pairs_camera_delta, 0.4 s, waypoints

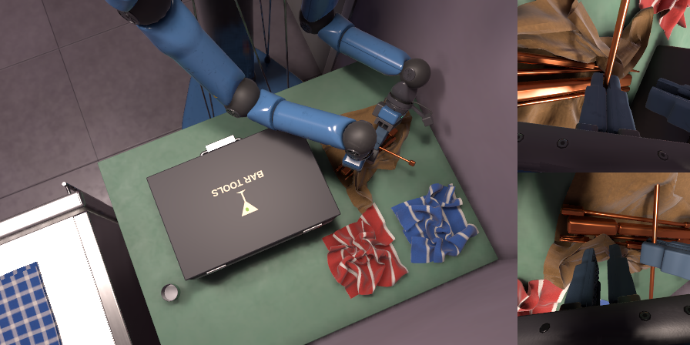R 266 -37 1291, 19 18 97, 43 -90 9, 15. L 320 -75 1334, -33 78 53, -52 32 -79, 5. Base. Camera 1339, 0 -22 -97

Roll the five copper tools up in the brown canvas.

R: position x=-2 y=-38 z=+16 rotation rx=+5.1 ry=+6.8 rz=+0.4 | L: position x=+0 y=+0 z=+0 grip=-4 | base forward=+0 left=+0 turn_left=+0.0
